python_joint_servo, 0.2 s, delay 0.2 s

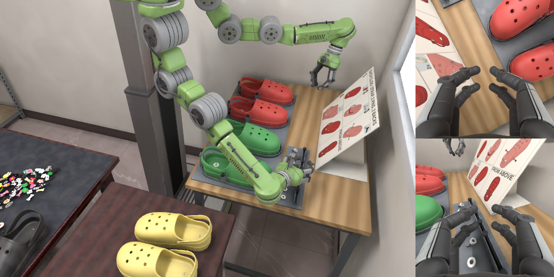R joints 26 6 57 1 104 -103 4, 570 -171 78, 36 88 -32, 93 -37 4, 24, tips 18 -20 146, 18 20 147, -18 20 146, -18 -20 147. L joints 17 31 45 21 73 -148 20, 572 289 151, -21 -28 -94, -88 46 6, 16, tips 18 16 147, 18 -16 146, -18 -16 147, -18 16 147. Torso joints 718. Base. Camera 534 -1012 898, -28 70 -66, 94 34 -3
right.servo_j([0.454, 0.100, 0.999, 0.019, 1.809, -1.790, 0.065])
right.gripper.move(0.024)
right.move_thumb(0.018, -0.020, 0.146)
right.move_index(0.018, 0.020, 0.147)
right.move_middle(-0.018, 0.020, 0.146)
right.move_ring(-0.018, -0.020, 0.147)
left.servo_j([0.290, 0.536, 0.794, 0.358, 1.279, -2.583, 0.346])
left.gripper.move(0.016)
left.move_thumb(0.018, 0.016, 0.147)
left.move_index(0.018, -0.016, 0.146)
left.move_middle(-0.018, -0.016, 0.147)
left.move_ring(-0.018, 0.016, 0.147)
torso.move(0.718)
base.move(0.000, 0.000, 0.000)

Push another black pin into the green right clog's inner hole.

right.servo_j([0.450, 0.096, 0.993, 0.021, 1.818, -1.773, 0.094])
left.gripper.move(0.015)
left.move_index(0.018, -0.016, 0.147)
